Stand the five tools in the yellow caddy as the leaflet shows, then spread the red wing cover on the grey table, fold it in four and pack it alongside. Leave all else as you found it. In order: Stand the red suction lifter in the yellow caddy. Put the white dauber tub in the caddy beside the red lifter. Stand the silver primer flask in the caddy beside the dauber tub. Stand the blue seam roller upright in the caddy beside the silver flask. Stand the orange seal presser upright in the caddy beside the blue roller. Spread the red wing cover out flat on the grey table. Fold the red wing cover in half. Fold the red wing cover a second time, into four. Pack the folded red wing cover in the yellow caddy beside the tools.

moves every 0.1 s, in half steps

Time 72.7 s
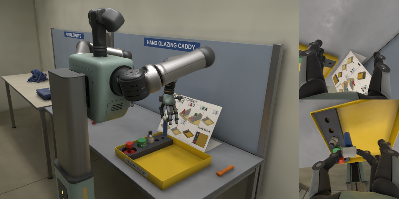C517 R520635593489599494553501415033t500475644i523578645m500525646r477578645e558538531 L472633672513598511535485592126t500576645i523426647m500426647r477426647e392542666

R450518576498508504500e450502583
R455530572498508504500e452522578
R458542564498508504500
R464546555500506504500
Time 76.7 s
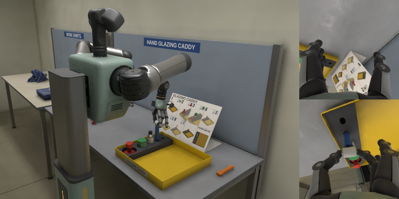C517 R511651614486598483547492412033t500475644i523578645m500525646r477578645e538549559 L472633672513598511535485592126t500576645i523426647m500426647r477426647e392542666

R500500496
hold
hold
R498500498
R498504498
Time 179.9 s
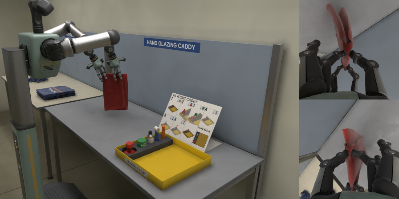C517 R438604752527591532496535406003t500492644i523577645m500512645r477578645e438526661 L410604755547583530500466594003t500508643i523422645m500487646r477413641e335514783

R514478475531558511500e514488459 L527478537529554511500
R512486477533558513500e516506463 L528488539531556513500
R506500480530556517500e515520469 L533498537531556515500
R502510482530556517500 L535506538531554515500
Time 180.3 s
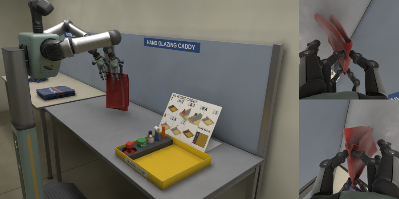C517 R441602749533586539459550424003t500492644i523577645m500512645r477578645e442526653 L417602763549582528536451579003t500507643i523422645m500487646r477413641e330512786

R496522483527550517500 L527520531527548515500
R489536485519538516500 L516534522521538514500
R481552484509524513500 L500552504511526513500
R476566480501512510500 L485566490501514512500
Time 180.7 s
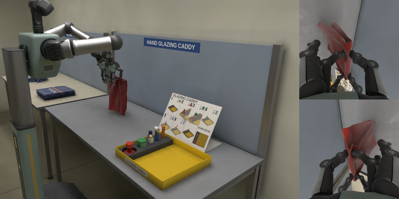C517 R438612745535585541433552448003t500492644i523577645m500512645r477578645e443533651 L420612767547584525564447556002t500507643i523422645m500487646r477413641e332516786

R472574477497504510500 L474574479495506510500
R468576475493502511500 L468574477493502509500e514538503
R465570470493500511500 L463570470493500509500
R457568466493498509500 L455568465493500509500
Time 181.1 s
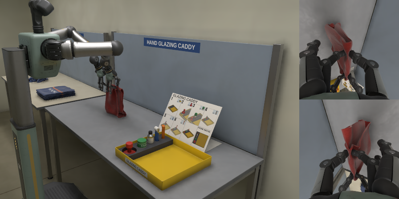C517 R431628739528589536428544446003t500492644i523577645m500512645r477578645e444542651 L413628762541589521568455558002t500507643i523422645m500487646r477413641e334524787

R452564461491498509500e502530502 L452562461491502509500t500479488
R448558461491500509500 L450558461491502509500
R448556461493500509500 L448556461493500509500
R448558461493500509500 L446558459493500511500
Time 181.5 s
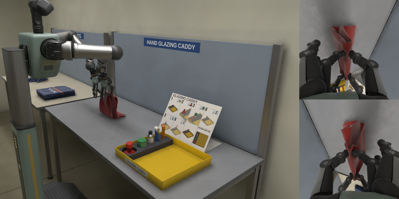C517 R420642730522593531426536443003t500492644i523577645m500513646r477578645e444549651 L402642753535593515571463560002t500507643i523422645m500487646r477413641e336532788

R448560457493500509500 L446558457493502511500e510536497
R448558459493500509500 L448558457493502509500e513536495
R448558459491500511500e494548495 L448558459493500509500e508540497
R448558459491498511500m500464477 L448556461491500509500e506542499
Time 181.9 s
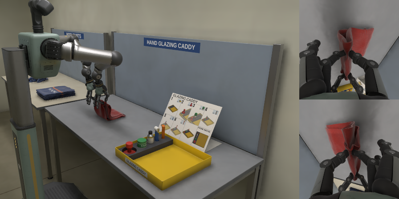C517 R410654722515595526424528441003t500492644i523577645m500513646r477578645e443558650 L393653745529595510574471561002t500507643i523422645m500487646r477413641e338541787

R450558459493500509500 L448556461491502509500
R448556459493500509500 L448556459493502509500
R448554461493498509500e486532499 L448556459493502509500
R450556459493500509500 L448556459493500509500
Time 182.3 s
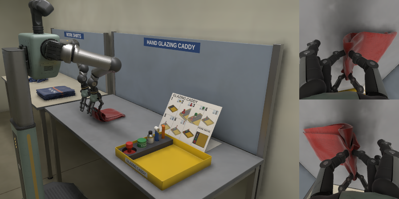C517 R399667713508598520423519439003t500492643i523577645m500513646r477578645e441568649 L381667736522597504576480562002t500506642i523422645m500486646r477413641e339550786

R452552461493500509500 L452550461493500509500e488562499
R452548461493498509500 L453546463493500509500e480568502
R457536468493500507500 L457536468493500507500
R459530468493500505500 L459530468493502505500
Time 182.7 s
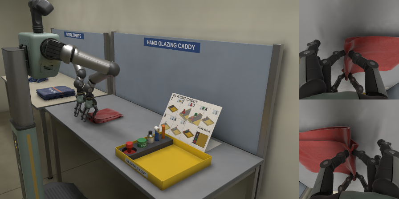C517 R388678705502599515422511438003t500493643i523577645m500513646r477578645e438575648 L370678727515599499577489563002t500506642i523422645m500486646r477413641e337563785

R463526470495500506500 L461526468495502506500
R465524472495500508500 L465524472495500506500
R474518477 L474516479495500506500
R483510486498500502500 L483510486
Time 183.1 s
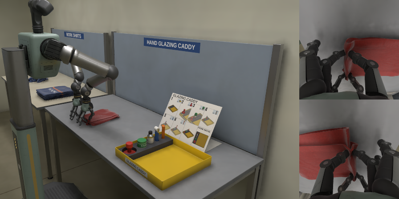C517 R381683699498599512422506438003t500493643i523577645m500513646r477578645e436580648 L364682722511599495578494563002t500506642i523422645m500486646r477413641e336568784

R491504493
L496500498
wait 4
Rt500519489i500503499m500466480r500502499 L498500500t500483490i500498499m500534479r500496497
Rt500507495i500513494m500480490r500510495 Lt500495497i500489494m500520490
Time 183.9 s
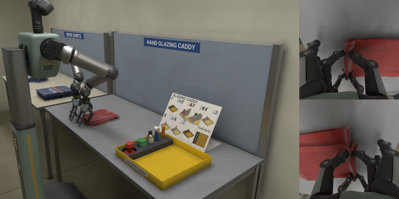C517 R381683699498599512422506438003t500493643i523577645m500513646r477578645e436581648 L363683721511599495578494563002t500506642i523422645m500486646r477413641e336569784

Rt500492501i500520489m500499499r500519490 Lt500509501i500486492m500502498r500489492
Rt500487502i500518489m500506500r500517490 Lt500514502i500482489m500495500
Rt500487502i500513491m500507500r500513491 Lt500515503i500484489m500494500
Rt500488501i500509493m500506500r500506495 Lt500513502i500488491m500495500r500496497
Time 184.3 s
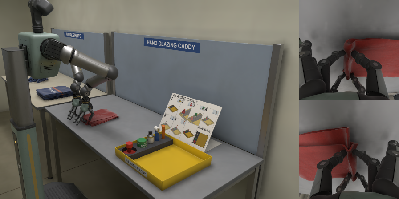C517 R381683699498599512422506438016t500483644i523597634m500517646r477595636e436581648 L363683721511599495578494563016t500517644i523404634m500483646r477404635e336569784

Rt500494500m500503500r500509492 Lt500507501r500496496
Rt500499500m500500501 Lt500501500m500499500r500496496
R498496498t500498500m500503500r500507494 L498494498t500502500m500497500
R498488498t500494500m500506500r500504496 L498488498t500505500m500493500r500494495
